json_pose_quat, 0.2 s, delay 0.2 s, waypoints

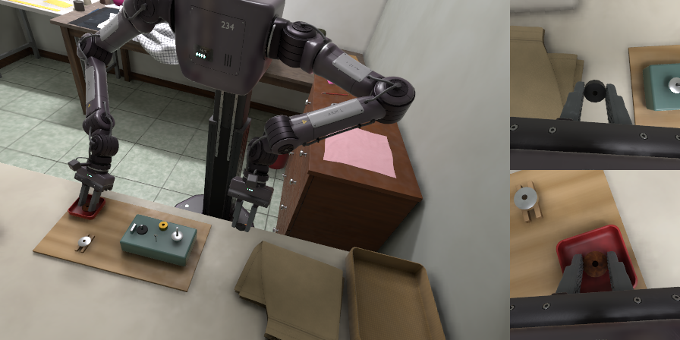R 471 -269 28, 55 -6 -83, -12 -99 0, 31. L 458 241 194, 53 3 -85, -1 -100 -4, 27. Camera 937 317 840, -73 -11 -67, -30 94 17
{"right": {"position": [0.471, -0.269, 0.028], "rotation": [0.014, 0.956, -0.056, 0.289], "gripper": 0.031}, "left": {"position": [0.458, 0.241, 0.194], "rotation": [0.018, -0.961, 0.012, -0.274], "gripper": 0.027}}

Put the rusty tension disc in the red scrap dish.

{"right": {"gripper": 0.042}, "left": {"position": [0.458, 0.242, 0.193], "rotation": [0.017, -0.961, 0.011, -0.274], "gripper": 0.015}}
